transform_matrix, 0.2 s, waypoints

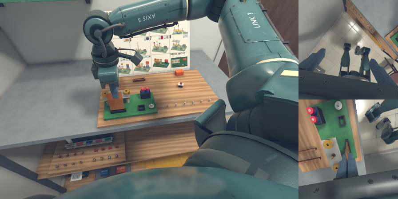R 421 -181 123, -1 0 -100, -87 50 1, 2. L 376 179 340, 0 0 -100, 0 -100 0, 110. Base. Head -40 46. Camera 91 -52 441, 53 -45 -72, -65 -76 0
right matrix: -0.498 -0.867 -0.006 0.421 -0.867 0.498 0.002 -0.181 0.001 0.006 -1.000 0.123; gripper: 0.002
left matrix: 1.000 -0.001 0.001 0.376 -0.001 -1.000 -0.002 0.179 0.001 0.002 -1.000 0.340; gripper: 0.110
base: 0.000 0.000 0.000
head: -0.702 0.800

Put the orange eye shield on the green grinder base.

right matrix: -0.498 -0.867 -0.006 0.420 -0.867 0.498 0.002 -0.182 0.002 0.006 -1.000 0.120; gripper: 0.000
